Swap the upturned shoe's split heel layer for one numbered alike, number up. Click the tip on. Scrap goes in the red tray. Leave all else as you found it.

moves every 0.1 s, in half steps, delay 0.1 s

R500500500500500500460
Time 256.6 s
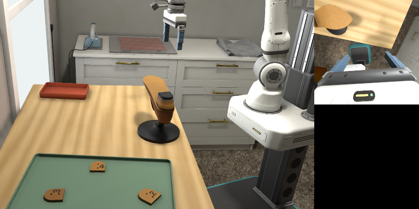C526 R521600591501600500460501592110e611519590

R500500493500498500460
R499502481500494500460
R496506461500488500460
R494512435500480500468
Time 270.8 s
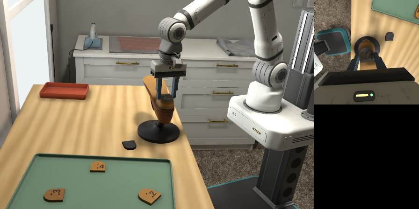C526 R515626522500600500406500467044e587528567

R477446509
R477452509
R485468506
R492484503
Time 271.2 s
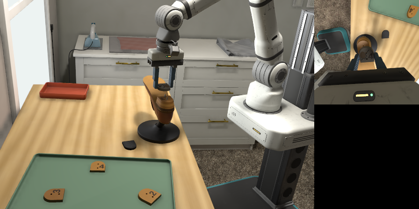C526 R511617523500600500406500467044e587528568

hold
hold
hold
B503500497
B510500487
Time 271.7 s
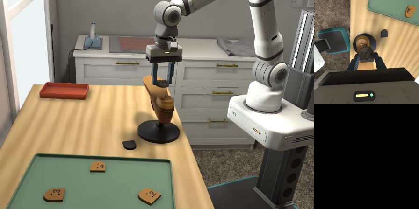C526 R510615524500600500406500467044e587528568

B521499473
R496502501500502500500 B531499456
B538498444
R498500501 B542497434
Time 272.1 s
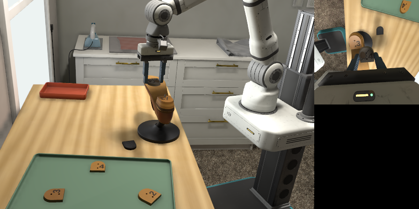C526 R500615526500600500404500471044e579528568

R500500503 B542496431
B539495434
B532494444
B523492465
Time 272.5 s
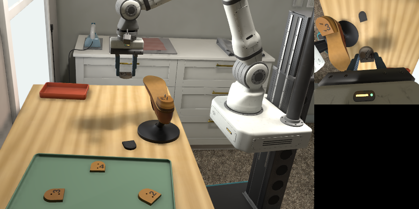C526 R475615541500600500401500487044e560528570

B511490490
R504498495
R505496496
hold
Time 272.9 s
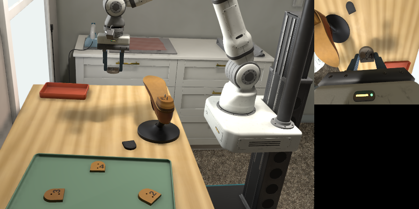C526 R466615549500600500400500494044e553528571

hold
hold
hold
hold
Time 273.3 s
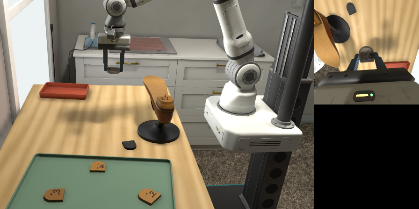C526 R467615549500600500400500494044e553528571

R500488500 B500500500
R500478503
R485482516
R469496533
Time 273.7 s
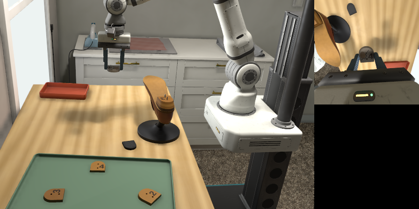C526 R467613549500600500400500493044e553528571

R452518553
R440534567500502500500
R433548574
R433552574
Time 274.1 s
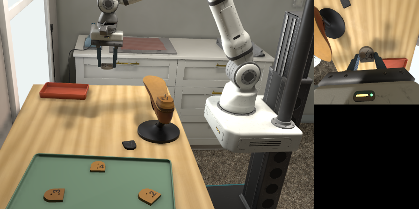C526 R458615558500600500400500494044e546531574

R435554573
R435554573
R433556574
R435556573
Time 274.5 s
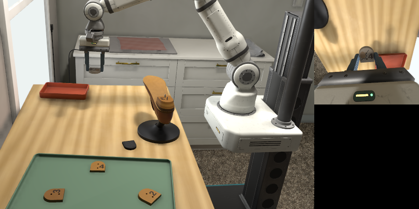C526 R444626574501600500400501494044e532539579

R436556572
R436558572
R437562569
R438564568501502502500
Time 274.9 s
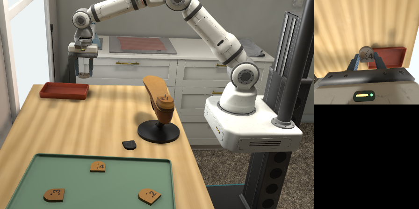C526 R431638589501600500400501494044e519552585

R441566566
R447568559
R460564544
R475558526
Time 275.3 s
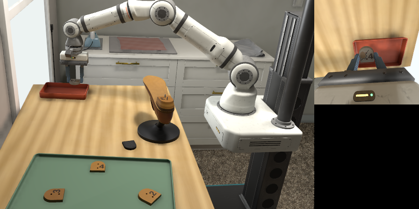C526 R418652602500600500400500495044e507568592

R489546513
R498538504
R502532499
R500526497
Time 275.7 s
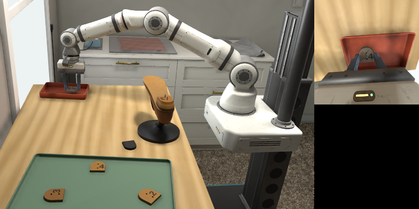C526 R415663606500600500400500495044e503576594

R500514500
R500504500
hold
hold
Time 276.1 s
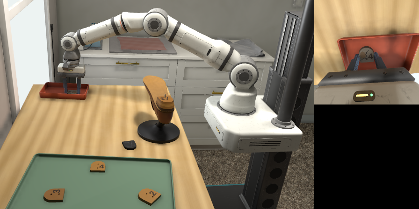C526 R415666606500600500400500495044e503578594

R500502500500500500513
hold
hold
hold
hold
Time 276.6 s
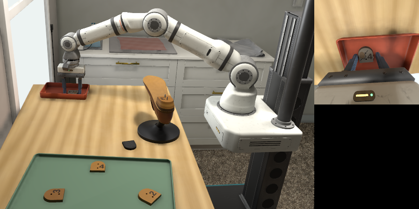C526 R415666606500600500400500495057e503578594

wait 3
R500492500
R500482500
R500464500
R504454495500500500496
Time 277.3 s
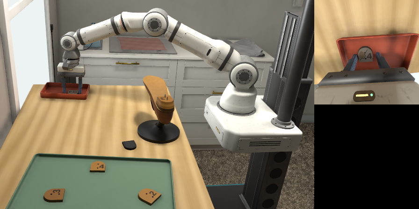C526 R415664606500600500400500495057e503576594

R511450472
R522454442
R530464413
R537476398
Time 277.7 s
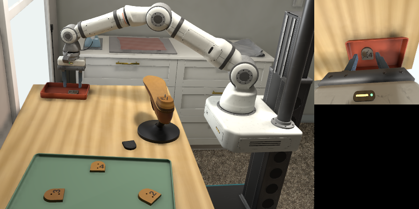C526 R417655600500600500400500495053e506570591

R539486392
R540490389
R540492389
R540494389
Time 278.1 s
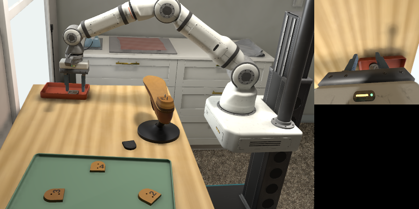C526 R425652578500600500400500495053e512560580

R540496389
R540498389
R540500389
R540500389
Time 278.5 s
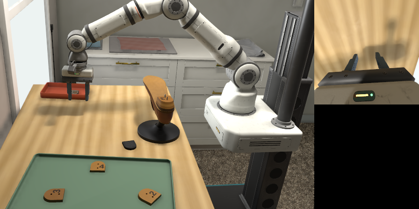C526 R433651555500600501400500495053e517555569

R540500389
R542502389
R540502389
R540502389
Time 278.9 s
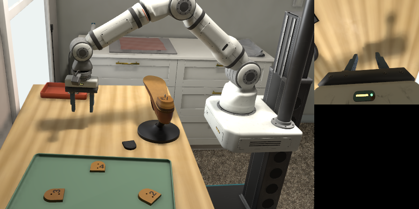C526 R441651532500600501400500495053e522553558

R540504389
R540504389
R540506389
R541508390
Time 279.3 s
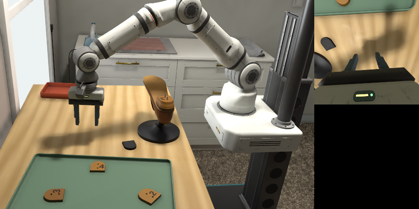C526 R450652509500600501400500495053e525554547

R541510390
R539514392
R536520394497498500500
R533524403
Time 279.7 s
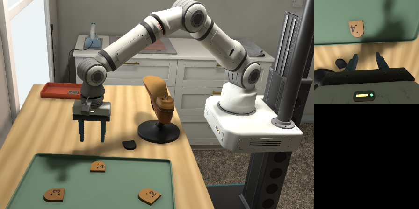C526 R458654486500600501400500495053e528559536

R527528428
R517530455
R507524480
R502512493
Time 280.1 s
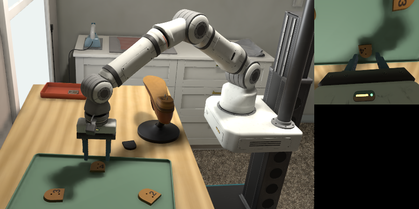C526 R464661471500600500400500494053e529566526

R500504500
hold
hold
hold
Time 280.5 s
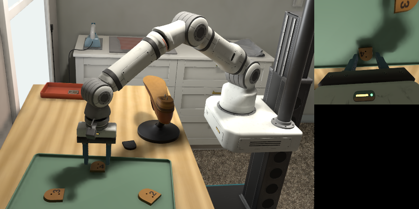C526 R463662470500600500400500494053e528566526

hold
R503508498
R505514496
R505520496
R502518499
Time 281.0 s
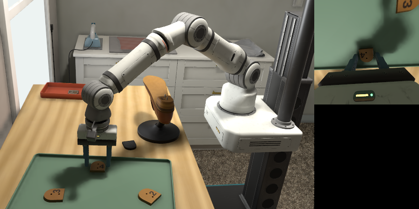C526 R464664470500600500400500494053e528567526

R500512500
hold
hold
R500498500500500500483
hold
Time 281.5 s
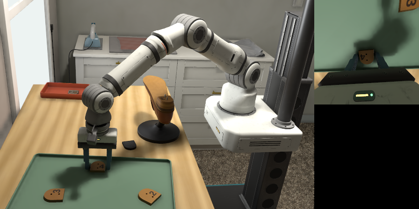C526 R464666470500600500400500494053e528568525

hold
hold
hold
hold
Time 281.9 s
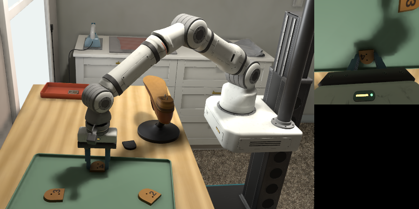C526 R464666470500600500400500494044e528568525

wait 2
R500490500
R500476500500504500500
R502460503500526500500
R506450505500548500500
R511444512500562500500
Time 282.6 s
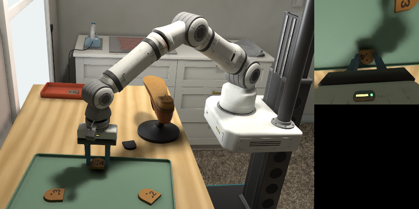C526 R464661470500600500400500501044e529566526

R517440517500568500500
R526440525500570500500
R531440532500570500500
R537438540500570500500
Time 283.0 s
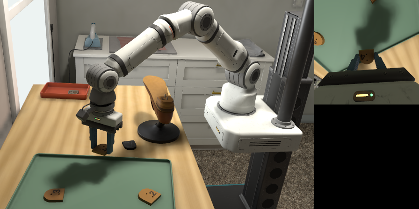C526 R468650473500600500411500547044e533557530

R543438545500570500500
R551438552499568498500
R557440557499568498500
R562440564500570500500
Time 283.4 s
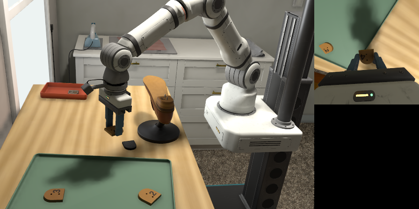C526 R476637482500600500444500583044e542544539

R564442567502570499500
R563448565500570497500
R558456562499570498500
R554462557500570500500
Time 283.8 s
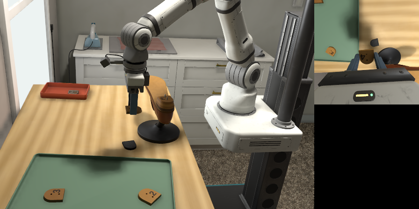C526 R489625495500600500491500600044e556531551

R552466554500568500500
R548474552502568499500
R546480548500570497500
R544488547500568500500
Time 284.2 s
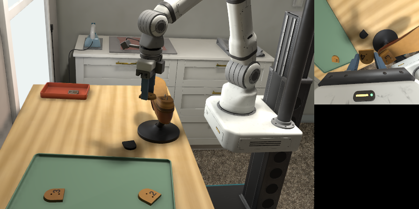C526 R501618508500600500545500589044e570523563

R547494547500564500500
R550502550500564500500
R547510550500566500500
R533518535500560500500
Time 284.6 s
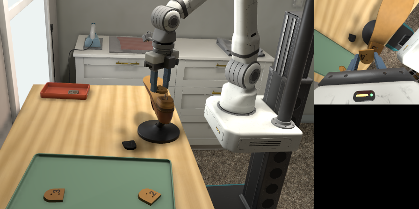C526 R510617517500600500577500564044e577521569

R519522519500550500500
R505522506500530500500
R501516502
R500508500
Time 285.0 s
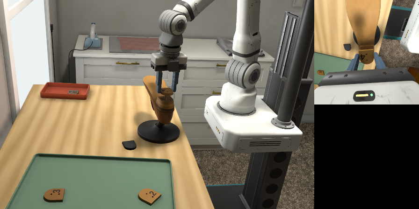C526 R514622522500600500595500532044e580520572

hold
hold
R500500500
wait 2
R501502502
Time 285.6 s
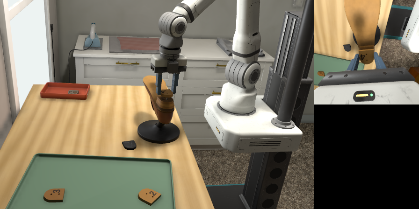C526 R514622522500600500594500533044e580520572

R502504503500496500500
R502508503
R503508500
R502510499
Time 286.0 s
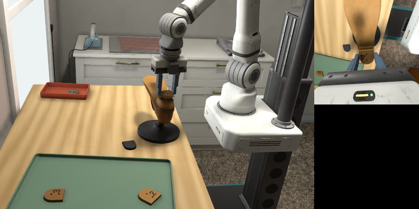C526 R515624522500600500594500534044e580520572

R499510498
R500510500
R500510500
R500508500
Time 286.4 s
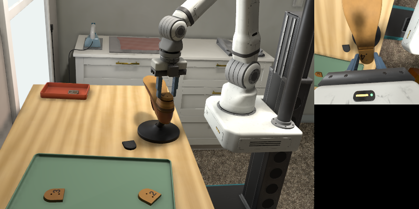C526 R515626522500600500594500534044e579520571

R500506500
R500504500
hold
hold
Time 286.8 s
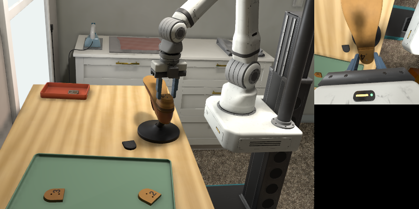C526 R515627522500600500594500534044e579520571

R501502502500498500513
hold
R500502500500500500500
hold
hold
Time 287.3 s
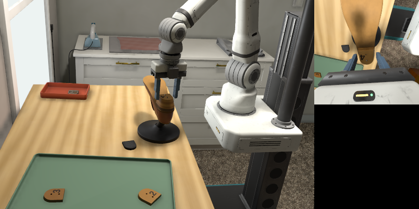C526 R515627522500600500594500535057e579520571

hold
R500482500
R496466498500500500496
R478452487
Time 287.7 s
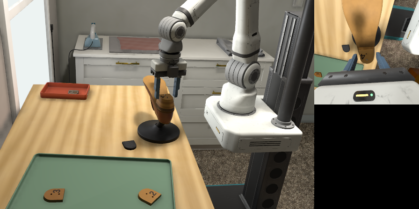C526 R515625522500600500594500535057e579520571

R454450472
R427458455
R414474447
R414514447
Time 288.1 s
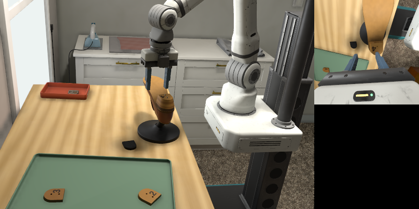C526 R504616515500600500594500535053e575521568

R424554454
R445586466
R463604477
R478612487
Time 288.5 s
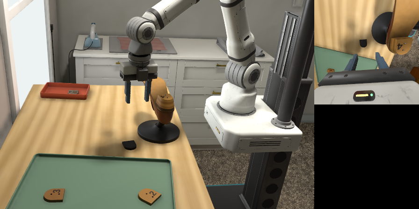C526 R490628507501600501594499535053e559528557

R484614492
R491612494
R495604496
R499582498
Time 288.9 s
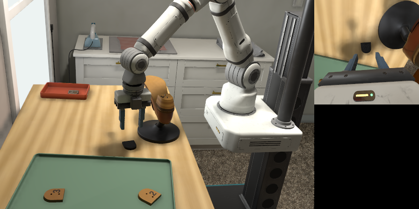C526 R487654505500600501594500535053e546537548

R500558500
R500534500
R500518500
hold
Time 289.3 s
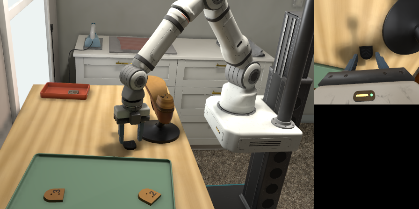C526 R487662505500600500594500535053e543540545

hold
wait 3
R500508503
R499516506500502500500
R499520506
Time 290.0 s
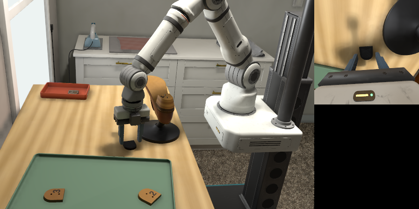C526 R487663505500600500594500535053e542541545

R500518503
R500512500
hold
hold
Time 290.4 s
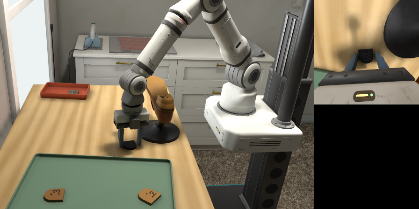C526 R486667506500600500594500534053e541542544

R502500499500500500481
hold
R500500500
hold
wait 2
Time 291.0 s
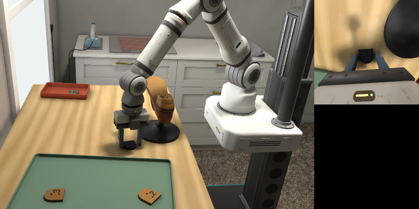C526 R487667506500600500594500534052e540542544

hold
hold
hold
hold
R500488500
